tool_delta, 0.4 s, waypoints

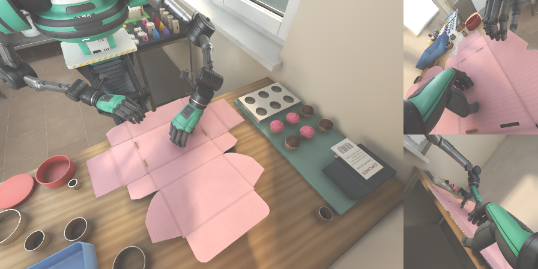R -245 514 454, 58 79 -20, 75 -62 -25, 41, tips 15 17 124, 21 74 125, 4 73 126, -12 74 122, -27 76 109. L -67 530 383, -1 100 -2, 74 2 67, 43, tips 14 -18 124, 21 -77 125, 4 -76 125, -12 -77 122, -27 -79 109. Base. Camera 1397, 0 81 59, 100 0 0

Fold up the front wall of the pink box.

R499503500500500500485t500505500i500500500m500500500r500500500 L501502513500501500501t501501501i500500500m500499500r499499500l500500500
